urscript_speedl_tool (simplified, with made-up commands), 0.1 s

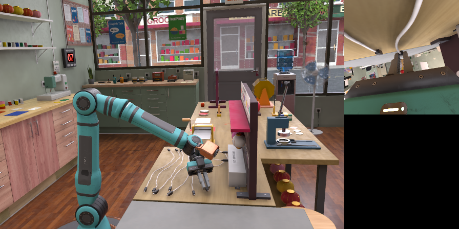R 119 578 1168, 18 55 -82, 98 -5 19, 10. Camera 611, -1 22 98, 100 4 0

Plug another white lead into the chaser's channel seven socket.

speedl(in_tool([-0.064, 0.016, -0.072, -0.60, -0.17, -0.01]), a=5)
rq_move(255)
